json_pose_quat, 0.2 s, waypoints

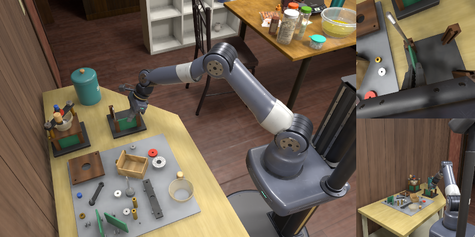R 589 -405 78, 49 4 -87, 8 -100 0, 4. Base. Camera 641 509 977, -21 -67 -71, -95 30 -1
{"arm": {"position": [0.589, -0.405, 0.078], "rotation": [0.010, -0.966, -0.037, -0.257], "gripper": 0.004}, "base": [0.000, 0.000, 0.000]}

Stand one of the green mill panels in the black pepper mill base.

{"arm": {"rotation": [0.011, -0.966, -0.037, -0.254], "gripper": 0.000}}
